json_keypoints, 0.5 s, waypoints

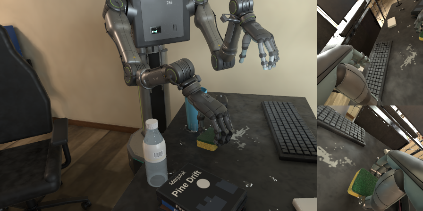R 845 -165 58, 8 -4 -100, 88 47 5, 55, tips 19 18 149, 25 91 149, 5 90 149, -15 87 145, -33 88 130. L 695 138 232, 0 0 -100, -100 0 0, 114, tips 18 13 147, 25 -124 148, 5 -124 149, -15 -125 145, -33 -123 122. Camera 1368 -561 471, -85 34 -41, 40 91 -8
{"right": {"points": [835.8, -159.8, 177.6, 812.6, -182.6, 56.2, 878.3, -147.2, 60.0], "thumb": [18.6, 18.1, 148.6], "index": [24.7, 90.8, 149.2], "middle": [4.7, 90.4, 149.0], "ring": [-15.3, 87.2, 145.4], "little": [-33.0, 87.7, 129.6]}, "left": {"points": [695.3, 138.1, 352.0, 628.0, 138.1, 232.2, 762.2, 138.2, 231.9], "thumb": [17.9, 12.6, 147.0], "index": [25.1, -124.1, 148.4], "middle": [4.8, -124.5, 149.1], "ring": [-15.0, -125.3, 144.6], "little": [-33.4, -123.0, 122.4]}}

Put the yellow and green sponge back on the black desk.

{"right": {"points": [816.9, -217.4, 169.6, 809.8, -240.0, 48.2, 846.6, -193.1, 52.1], "thumb": [18.0, 22.8, 147.9], "index": [24.7, 89.6, 149.1], "middle": [4.8, 89.8, 148.9], "ring": [-15.1, 85.4, 145.2], "little": [-32.9, 88.4, 129.6]}, "left": {"points": [695.2, 137.7, 352.0, 628.0, 137.8, 232.1, 762.2, 137.9, 232.0]}}
